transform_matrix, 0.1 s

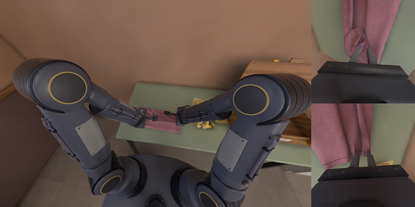R 440 -88 26, 50 0 -86, 86 1 50, 22. L 386 142 38, 50 0 -87, -87 0 -50, 24. Base. Camera 47 12 651, 61 9 -79, 15 -99 0
right matrix: -0.006 0.864 0.504 0.440 1.000 0.005 0.004 -0.088 0.001 0.504 -0.864 0.026; gripper: 0.022
left matrix: 0.005 -0.868 0.497 0.386 -1.000 -0.003 0.005 0.142 -0.003 -0.497 -0.868 0.038; gripper: 0.024
base: 0.000 0.000 0.000

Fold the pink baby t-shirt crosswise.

right matrix: -0.006 0.864 0.504 0.441 1.000 0.005 0.004 -0.088 0.001 0.504 -0.864 0.026
left matrix: 0.005 -0.867 0.498 0.386 -1.000 -0.003 0.005 0.142 -0.003 -0.498 -0.867 0.038
